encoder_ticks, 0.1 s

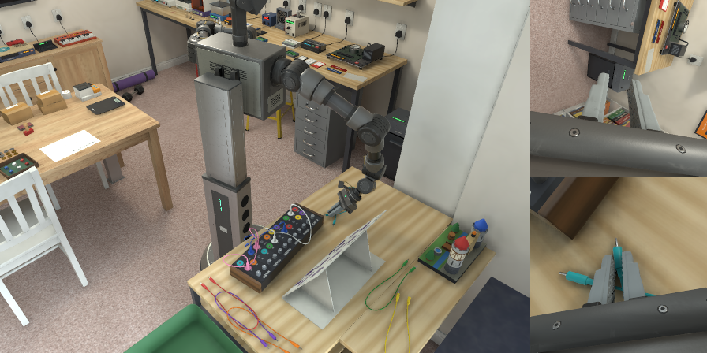R joints 9 70 -84 75 -46 28 132, 18 -499 816, -46 54 -70, 76 65 0, 10. L joints 83 41 -90 113 -61 -51 45, 639 227 1157, 76 -5 -64, 63 -19 76, 25. Torso joints 924. Base. Camera -1278 -1039 2115, 64 45 -62, 56 -83 -2
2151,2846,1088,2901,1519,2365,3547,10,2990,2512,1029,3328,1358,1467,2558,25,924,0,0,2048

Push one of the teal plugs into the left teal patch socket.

2151,2844,1087,2900,1521,2363,3547,0,2990,2511,1029,3329,1355,1466,2561,25,924,0,0,2048
